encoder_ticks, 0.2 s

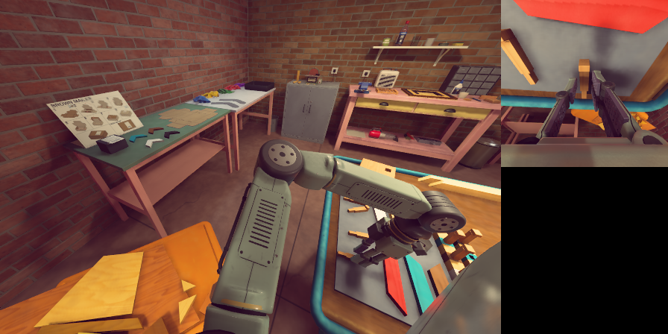R joints 38 109 101 100 74 91 5, 302 -473 47, 20 17 -96, -65 76 0, 25. Torso joints 612. Base. Head -29 36. Camera 233 -42 578, 71 -39 -58, -48 -88 0
2483,3286,3201,3186,2894,3088,2104,25,612,0,0,2048,1724,2453

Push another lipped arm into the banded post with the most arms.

2485,3274,3213,3189,2908,3077,2100,25,612,0,0,2048,1724,2454
